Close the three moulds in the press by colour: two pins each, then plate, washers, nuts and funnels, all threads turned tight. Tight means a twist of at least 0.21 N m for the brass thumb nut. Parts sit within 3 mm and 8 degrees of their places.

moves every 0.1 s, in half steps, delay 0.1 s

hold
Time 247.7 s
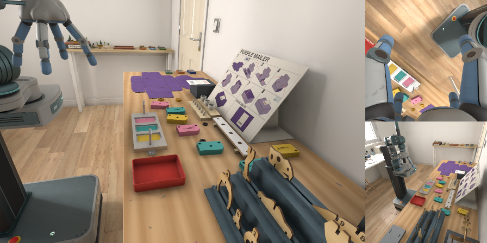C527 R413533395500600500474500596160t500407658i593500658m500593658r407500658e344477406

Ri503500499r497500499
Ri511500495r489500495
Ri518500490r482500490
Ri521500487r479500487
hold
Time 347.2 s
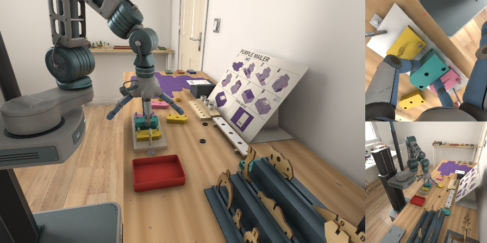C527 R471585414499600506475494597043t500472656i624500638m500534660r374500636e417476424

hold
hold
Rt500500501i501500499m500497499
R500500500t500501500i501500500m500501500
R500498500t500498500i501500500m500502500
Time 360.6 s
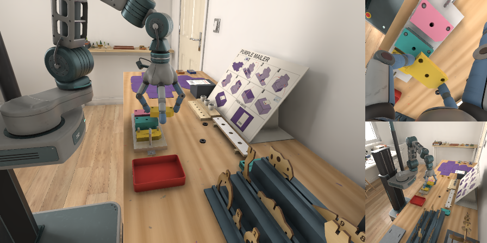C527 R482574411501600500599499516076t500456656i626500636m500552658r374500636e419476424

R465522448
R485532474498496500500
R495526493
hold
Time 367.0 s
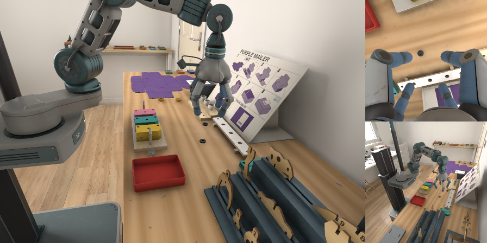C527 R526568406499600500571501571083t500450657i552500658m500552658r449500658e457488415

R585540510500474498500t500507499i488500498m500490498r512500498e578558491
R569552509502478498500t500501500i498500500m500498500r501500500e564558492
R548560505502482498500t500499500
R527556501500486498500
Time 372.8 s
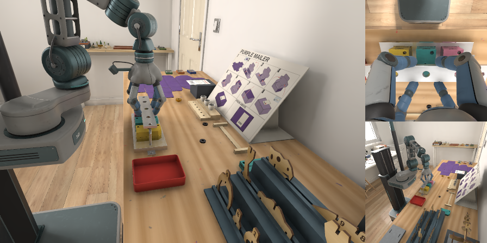C527 R471575415500600500551500586057t500462657i538500657m500538657r462500657e409475427

R498508500
R500508500
R500508500
R500508500
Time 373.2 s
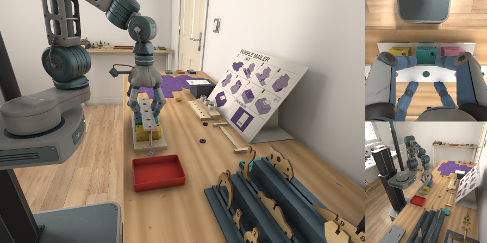C527 R471577415500600500551500586057t500462657i538500657m500538657r462500657e410476427

R500508500
R500510500
R500510500
R500508500
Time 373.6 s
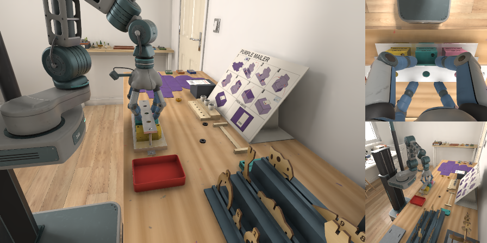C527 R471580415500600500551500586057t500462657i538500657m500538657r462500657e411476427

R500508498
R500508498
R500508500
hold
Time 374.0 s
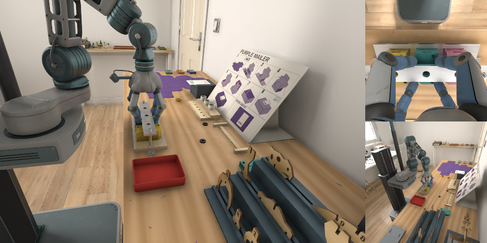C527 R471581415500600500551500586057t500462657i538500657m500538657r462500657e412476427

hold
R500502500
hold
R500502500t500507498i489500497m500488496r511500497
R500500500t500502499i496500499m500496499r504500499
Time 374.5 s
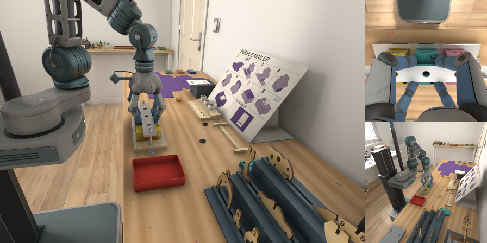C527 R471582415500600500551500586057t500462657i538500657m500538657r462500657e413476426

Rt500499500i501500500m500501500r499500500
R500498500t500497500i503500500m500503500r497500500
R500494500t500495500i505500500m500505500r495500500
R500486500t500492500i508500500m500508500r492500500
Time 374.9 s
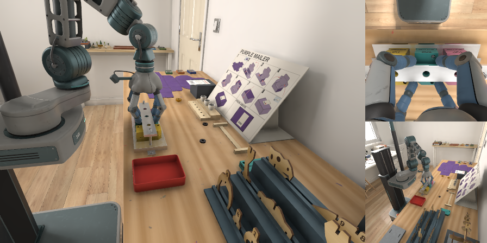C527 R471582415500600500551500586064t500459657i541500657m500541658r459500657e413476426

R500478500r494500500
R500466500t500497501i504500500m500504500
R500458498m500501500
R500458498
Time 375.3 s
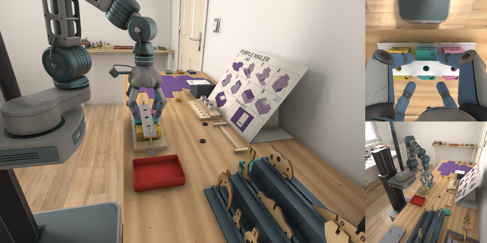C527 R471576415500600500551500586075t500453657i547500657m500547658r453500657e410476427

R500462500
R500470500
R500480500
R500490500
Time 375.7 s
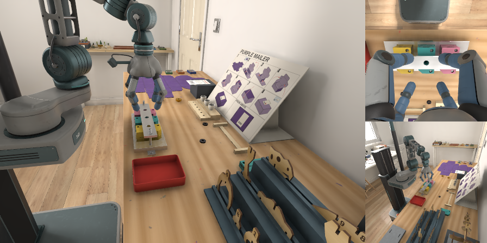C527 R471569415500600500551500586075t500453658i547500657m500547658r453500657e406475428

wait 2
Rt500499500i501500500
Rt500493502i512500502m500507502r488500502
Rt500478504i539500501m500522504r462500501
Rt500465502i553500496m500534502r441500492
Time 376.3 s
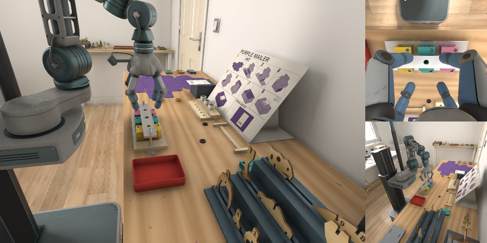C527 R471568415500600500551500586081t500449659i552500658m500550659r448500658e405475428

Rt500465498i558500485m500536499r438500482
Rt500474496i546500479m500529496r454500479
Rt500486497i525500486r475500485
Ri514500490r489500491
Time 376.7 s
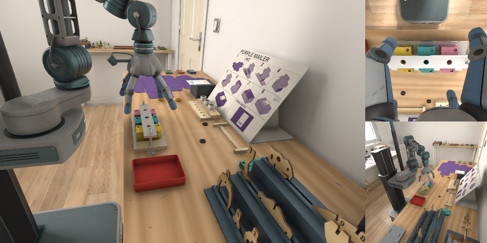C527 R471568415500600500551500586159t500410658i614500646m500588659r383500644e405475428

Ri507500494
R500498500t500505500m500495500
R500492500t500512500m500488500
R502484500i501500499
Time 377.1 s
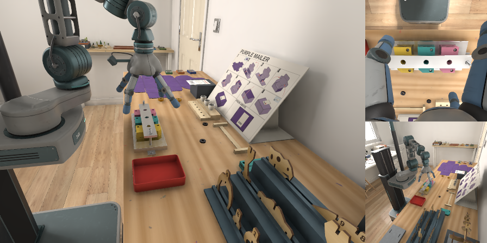C527 R471568415500600500551500586160t500410658i623500638m500590658r376500638e405475428

R511480496500502500500t500510499m500489499
R521482494t500510499m500489499
R531490490502504500500t500511500m500489500
R537500489502504500500t500512500m500488500
